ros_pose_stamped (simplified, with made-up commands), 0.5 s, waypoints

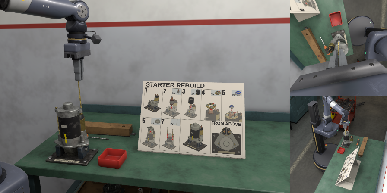R 422 -106 325, -1 4 -100, -98 -20 0, 8. Camera -300 -674 495, 88 38 -27, 39 -92 -2
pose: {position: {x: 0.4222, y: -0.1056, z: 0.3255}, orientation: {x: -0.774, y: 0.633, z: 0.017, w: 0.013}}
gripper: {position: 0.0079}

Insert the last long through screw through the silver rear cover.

pose: {position: {x: 0.4222, y: -0.1045, z: 0.2760}, orientation: {x: -0.771, y: 0.635, z: 0.033, w: 0.020}}
gripper: {position: 0.0000}
